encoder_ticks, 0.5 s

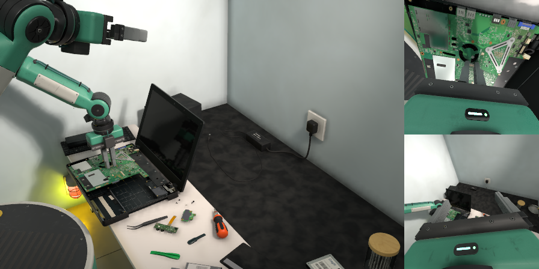R joints 10 18 -22 135 -127 70 -21, 448 -14 624, 37 85 -38, 92 -39 4, 110. L joints -23 15 5 77 25 -53 -65, 247 393 39, 7 -8 -99, 79 62 0, 11. Torso joints 591. Camera 698 -788 881, -10 85 -52, 99 11 -2
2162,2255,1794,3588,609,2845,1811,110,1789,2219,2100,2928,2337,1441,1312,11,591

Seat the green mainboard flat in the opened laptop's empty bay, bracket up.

2162,2255,1794,3588,609,2845,1811,110,1802,2213,2092,2918,2293,1425,1338,0,591
